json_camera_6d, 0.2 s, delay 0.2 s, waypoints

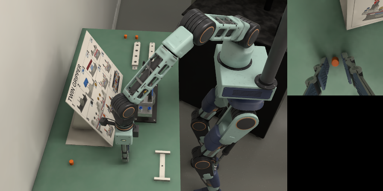R -70 227 1327, -1 68 73, 6 -73 68, 32. Base. Camera 1144, 1 -69 -73
{"arm": {"position": [-0.070, 0.227, 1.327], "rotation": [-0.998, -0.048, 0.031, 0.056, -0.727, 0.684], "gripper": 0.032}, "base": [0.000, 0.000, 0.000]}

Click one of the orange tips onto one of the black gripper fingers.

{"arm": {"position": [-0.070, 0.226, 1.326], "rotation": [-0.998, -0.055, 0.022, 0.055, -0.726, 0.685], "gripper": 0.008}, "base": [0.000, 0.000, 0.000]}
